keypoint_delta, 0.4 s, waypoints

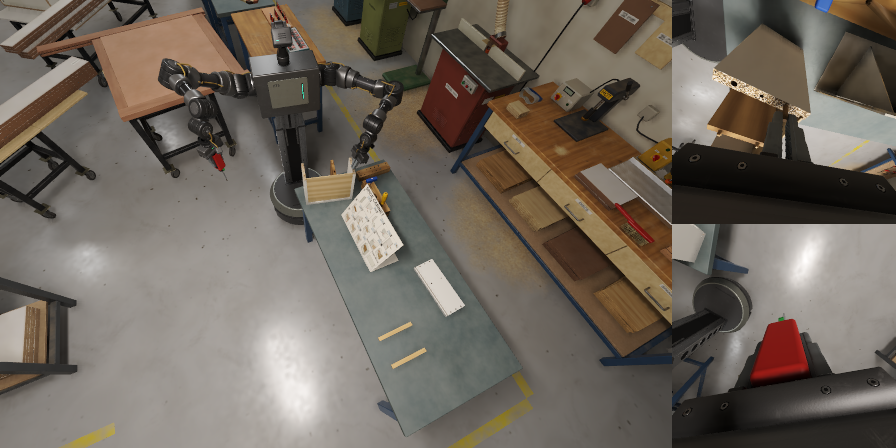R -537 1068 913, 0 100 0, -48 0 -88, 42. L 150 1283 1080, -30 94 -16, 45 -1 -90, 6. Base. Camera 1575, 3 88 48, 100 -4 0

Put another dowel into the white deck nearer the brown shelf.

R500500499495499492504499509 L500514500497499505502499494 B500500500
